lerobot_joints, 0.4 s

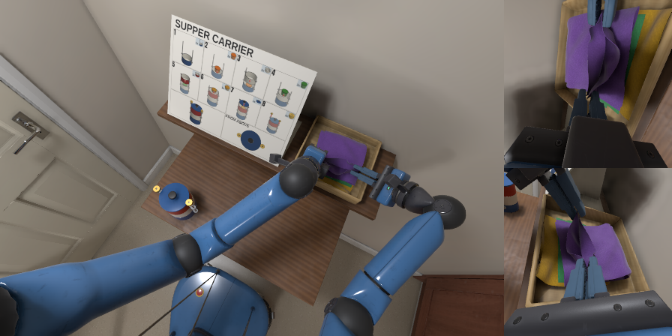R joints 17 35 75 57 -95 72, 683 -204 387, 34 77 -54, 85 0 53, 8. L joints -33 30 90 -18 -76 -63, 672 -83 392, 74 -11 -67, -67 0 -74, 9. Torso joints 841. Base. Camera 293 -51 1037, 36 17 -92, 47 -88 2
{"right_j1.pos": 16.8, "right_j2.pos": 35.4, "right_j3.pos": 75.4, "right_j4.pos": 56.8, "right_j5.pos": -95.3, "right_j6.pos": 72.0, "right_grip.pos": 9, "left_j1.pos": -32.6, "left_j2.pos": 30.3, "left_j3.pos": 90.4, "left_j4.pos": -18.1, "left_j5.pos": -75.7, "left_j6.pos": -62.9, "left_grip.pos": 9, "t1.pos": 841.0, "forward.pos": 0.0, "left.pos": 0.0, "turn_left.pos": 0.0}

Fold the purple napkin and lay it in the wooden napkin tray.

{"right_j1.pos": 16.9, "right_j2.pos": 35.4, "right_j3.pos": 75.4, "right_j4.pos": 56.8, "right_j5.pos": -95.4, "right_j6.pos": 72.0, "right_grip.pos": 13, "left_j1.pos": -32.6, "left_j2.pos": 30.3, "left_j3.pos": 90.5, "left_j4.pos": -18.1, "left_j5.pos": -75.8, "left_j6.pos": -62.9, "left_grip.pos": 13, "t1.pos": 841.0, "forward.pos": 0.1, "left.pos": 0.0, "turn_left.pos": 0.0}
